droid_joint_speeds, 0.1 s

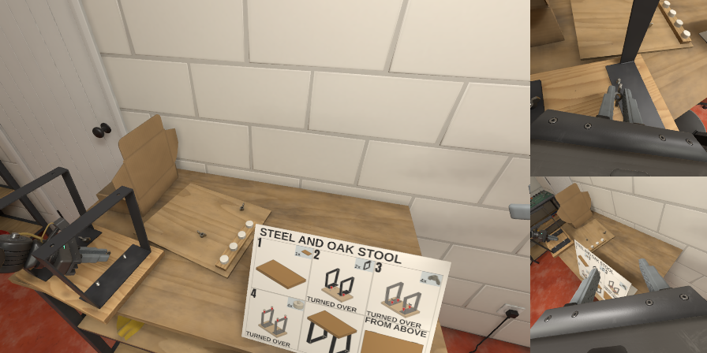R joints 134 80 -108 130 -49 12 -73, 482 -318 471, 58 58 -57, 71 -70 0, 70. L joints 71 74 -122 72 4 33 -110, 510 576 79, 56 -47 -68, -64 -76 0, 15. Torso joints 867. Base. Camera 135 16 727, 78 14 -60, 18 -98 0

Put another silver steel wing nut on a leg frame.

[0.00, 0.00, 0.00, 0.00, 0.00, 0.00, 0.00, 0.37, -0.07, -0.09, 0.13, 0.23, 0.02, -0.58, 0.28, 1.00, 0.000, 0.000, 0.000, 0.00]
